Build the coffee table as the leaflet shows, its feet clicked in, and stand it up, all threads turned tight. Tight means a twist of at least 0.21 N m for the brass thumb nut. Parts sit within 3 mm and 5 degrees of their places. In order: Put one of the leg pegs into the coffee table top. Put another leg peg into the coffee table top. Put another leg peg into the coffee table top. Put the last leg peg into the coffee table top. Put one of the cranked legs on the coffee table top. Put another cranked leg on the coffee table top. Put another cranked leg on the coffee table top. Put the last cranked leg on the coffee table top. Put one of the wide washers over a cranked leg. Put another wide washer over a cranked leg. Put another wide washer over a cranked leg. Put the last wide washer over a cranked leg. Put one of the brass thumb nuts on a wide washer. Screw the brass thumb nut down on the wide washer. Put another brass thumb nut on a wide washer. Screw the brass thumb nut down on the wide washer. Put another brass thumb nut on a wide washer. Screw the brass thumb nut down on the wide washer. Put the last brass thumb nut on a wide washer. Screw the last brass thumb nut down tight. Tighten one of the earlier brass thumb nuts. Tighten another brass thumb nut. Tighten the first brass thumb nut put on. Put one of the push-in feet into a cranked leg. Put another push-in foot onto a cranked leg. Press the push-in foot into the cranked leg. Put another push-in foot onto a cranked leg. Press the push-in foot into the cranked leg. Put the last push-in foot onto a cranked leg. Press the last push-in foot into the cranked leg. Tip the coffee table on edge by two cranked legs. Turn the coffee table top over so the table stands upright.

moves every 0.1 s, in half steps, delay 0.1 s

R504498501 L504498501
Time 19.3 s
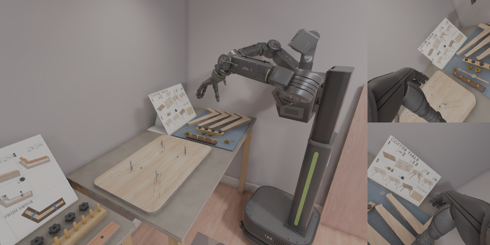C523 R564571588500600500427500568081t513490603i518589604m503590605r489590602l476588586e652518600 L532567480500600500573500432081t513510603i518411604m503410605r489410602l476412586e600538412

B501503501
B502510504
R500500498 L500500498 B504519507
B507528510
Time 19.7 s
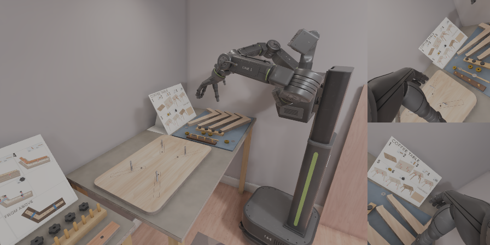C523 R562571586500600500426500568081t513490603i518589604m503590605r489590602l476588586e650518599 L530567478500600500574500432081t513510603i518411604m503410605r489410602l476412586e599538411

B509537514
B510544517
B511550519
L503498497 B511554520
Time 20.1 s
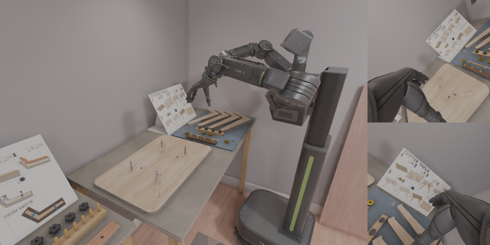C523 R543571571500600500423500564081t513490603i518589604m503590605r489590602l476588586e633518589 L517567462500600500577500436081t513510603i518411604m503410605r489410602l476412586e590538399

B512558520
B513560520
B512560524
B511556522
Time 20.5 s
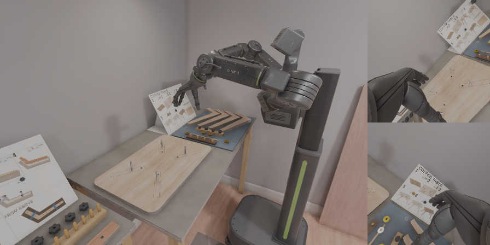C523 R522569549499600499419499559081t513490603i518589604m503590605r489590602l476588586e607517570 L503564439499600499581501441081t513510603i518411604m503410605r489410602l476412586e578539379

B511551520
B511545517
B509538514
B507530512
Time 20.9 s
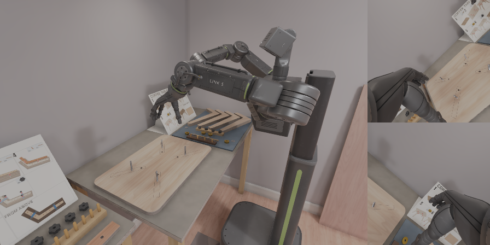C523 R497572526501600500416501554081t513490603i518589604m503590605r489590602l476588586e582519550 L484567414501600500584499445081t513510603i518411604m503410605r489410602l476412586e565539360

B505522509
B503513505
hold
hold
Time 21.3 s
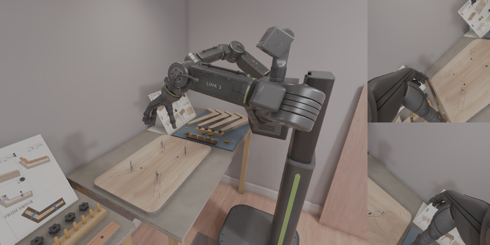C523 R491571516500600500415500552081t513490603i518589604m503590605r489590602l476588586e572519542 L480567404500600500585500447081t513510603i518411604m503410605r489410602l476412586e560539351

hold
hold
hold
hold
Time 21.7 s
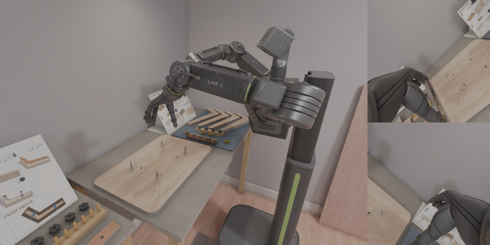C523 R492571517500600500415500553081t513490603i518589604m503590605r489590602l476588586e572519542 L481566406500600500585500447081t513510603i518411604m503410605r489410602l476412586e560539351

hold
hold
hold
hold
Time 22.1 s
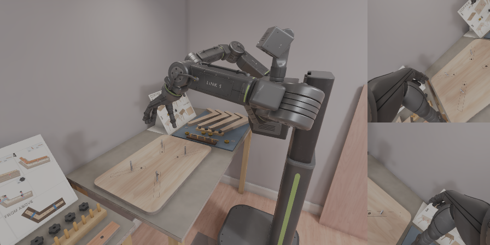C523 R491571517500600500415500553081t513490603i518589604m503590605r489590602l476588586e572519542 L481567405500600500585500447081t513510603i518411604m503410605r489410602l476412586e560539351

hold
R499500494 L499504494
R499496496 L501498494
R501482496e522478529 L501484496e501472504
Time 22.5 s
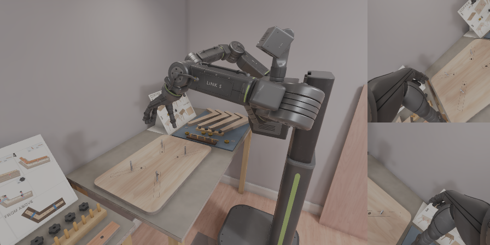C523 R491571517500600500415500553081t513490603i518589604m503590605r489590602l476588586e572519542 L481567405500600500585500447081t513510603i518411604m503410605r489410602l476412586e560539351

R498462498e522462529 L501464496e501454504
R498446498e522448529 L501448494e499442504
R498442498e522444529 L501444494e499438504
R498444498e522444529 L501446494e499438504
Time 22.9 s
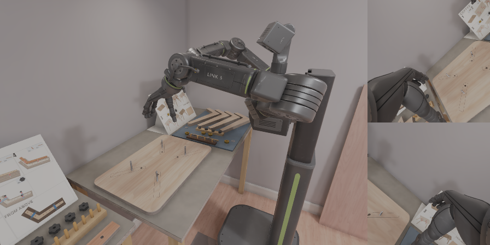C523 R492563517500600500415500553081t513490603i518589604m503590605r489590602l476588586e572512542 L481559405500600500585500447081t513510603i518411604m503410605r489410602l476412586e560533351

R499450496e520446531 L499452496e499438504
R499450496e520444531 L499452496e499438504
R498450498e520444531 L499450496e499436504
R498452498e522444531 L499454496e501436504
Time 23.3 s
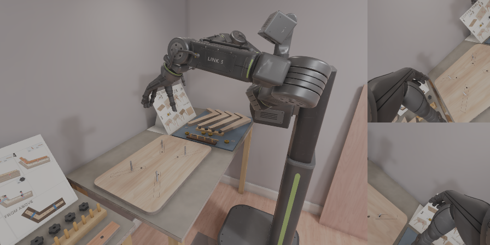C523 R492555517500600500415500553081t513490603i518589604m503590605r489590602l476588586e572505542 L481551405500600500585500447081t513510603i518411604m503410605r489410602l476412586e560526351

R498462498e520448531 L501464494e503440503
hold
hold
hold
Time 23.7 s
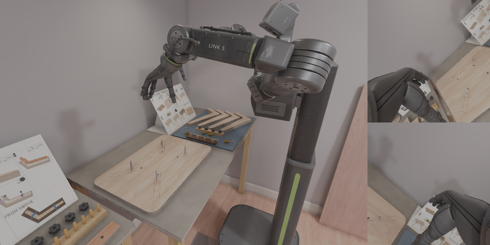C523 R492549517500600500415500553081t513490603i518589604m503590605r489590602l476588586e572497542 L481545405500600500585500447081t513510603i518411604m503410605r489410602l476412586e560518351

hold
hold
Lr500502500
Li501500500m501500500r500521501l501508504
Li502500500r501546487l503534504
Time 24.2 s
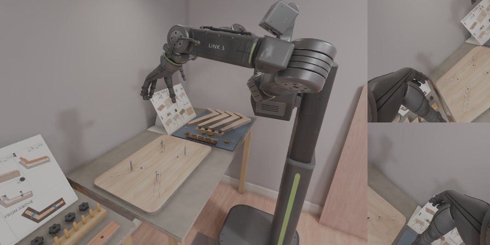C523 R492549517500600500415500553081t513490603i518589604m503590605r489590602l476588586e572497542 L481545405500600500585500447081t513510603i518411604m503410605r489412602l476412586e560518351

Lm502500500r502550465l506552486
L499502496r502533455l505544464
Ll503521463
Ll500502479
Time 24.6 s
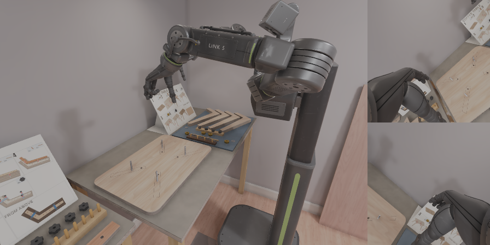C523 R492549517500600500415500553081t513490603i518589604m503590605r489590602l476588586e572497542 L481545405500600500585500447081t513510603i520411604m505410605r491466564l482468565e560518351

Lr500500496l500500494
R505506505502498502500 L503510505500502500500t500497501i500506501m500503500r500500498l500499496
R534530534502488511500 L510538537504512501500t500491501i500512501m500509500
R559560566504478519500 L521568574506522499500t500489501i500514501m500512500
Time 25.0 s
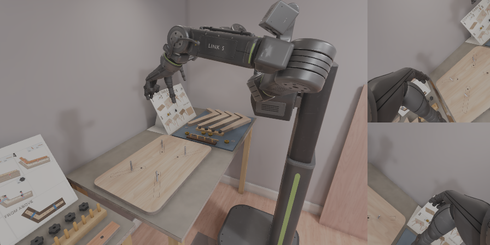C523 R493550519498600501414498551081t513490603i518589604m503590605r489590602l476588586e574496544 L481547407500600500584500446079t513507604i520418605m505414605r492466556l482467551e560518351

R570584591505472526500 L527586602508528500500t500488500i500512500m500512500
R566600602506472528500e610542642 L530594615508528500500t500489500i500511500m500512500
R554608602506474528500e604566633 L528596615508526500500t500488500i500511500m500512500
R551612597508478528500e602588624 L525596614508524500500t500486500i500511500m500512500
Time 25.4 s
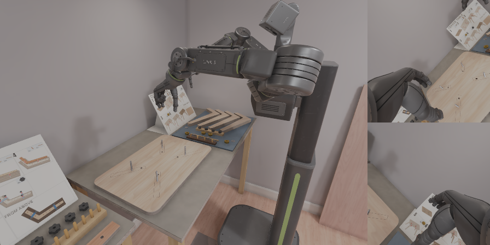C523 R504566537481598503409481536081t513490603i518589604m503590605r489590602l476588586e588502565 L486562427500600504574502433049t513492605i520433606m505430605r492467556l482467550e552521351

R560608591509484526500e615614623 L525596614506522499500t500488500i500512500m500512500
R579602589509488524500e640634618 L524594618506520499500t500490500i500506500m500512500
R599592583509492523500e668644604 L525590620504518501500t500492500i500505500m500505500
R615584576510496521500e688640577 L527588620504516501500t500497500i500503500m500504500
